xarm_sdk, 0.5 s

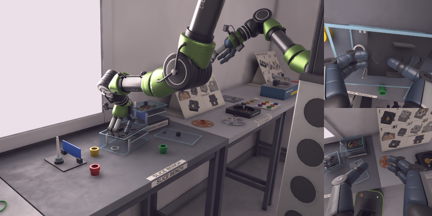R 501 -159 331, 67 12 -74, 17 -99 0, 43, tips 0 -31 146, 12 29 147, -12 29 147. L 536 271 40, 0 0 -100, 49 -87 0, 38, tips 0 27 128, 12 -27 130, -12 -27 130. Camera -434 728 478, 80 -53 -28, -54 -84 4
right.set_servo_cartesian([500.6, -159.4, 331.4, -179.9, -42.6, 9.8])
right.set_gripper_position(289)
right.move_thumb(0.0, -30.8, 145.7)
right.move_index(11.5, 29.2, 146.9)
right.move_middle(-11.5, 29.2, 146.9)
left.set_servo_cartesian([535.6, 271.3, 39.9, -179.9, 0.1, 29.7])
left.set_gripper_position(254)
left.move_thumb(0.0, 27.5, 128.3)
left.move_index(11.5, -27.3, 130.4)
left.move_middle(-11.5, -27.4, 130.5)

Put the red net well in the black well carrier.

right.set_servo_cartesian([500.9, -159.3, 331.4, -179.9, -42.6, 9.8])
right.move_thumb(0.0, -30.5, 145.1)
right.move_index(11.5, 29.6, 146.9)
right.move_middle(-11.5, 29.6, 146.9)
left.set_servo_cartesian([535.5, 271.0, 77.1, -179.8, 0.1, 29.7])
left.set_gripper_position(305)
left.move_thumb(0.0, 31.7, 129.3)
left.move_index(11.5, -30.6, 130.5)
left.move_middle(-11.5, -30.7, 130.5)
